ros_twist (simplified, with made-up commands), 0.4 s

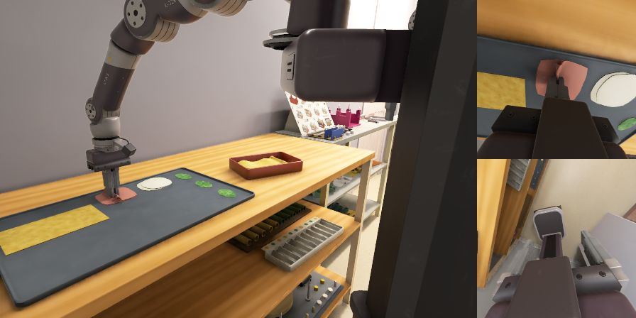R 321 -138 1098, 0 0 -100, 0 -100 0, 94. L 267 646 881, -1 0 -100, 78 -63 0, 3. Base. Camera -437 267 1195, 96 5 -29, 5 -100 2

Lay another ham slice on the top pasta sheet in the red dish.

right_twist: {linear: {x: 0.001, y: 0.000, z: 0.000}, angular: {x: 0.00, y: 0.00, z: 0.00}}
right_gripper: {position: 0.094}
left_twist: {linear: {x: 0.058, y: -0.085, z: 0.153}, angular: {x: 0.00, y: 0.00, z: 0.00}}
left_gripper: {position: 0.002}
cmd_vel: {linear: {x: 0.000, y: 0.000}, angular: {z: 0.000}}
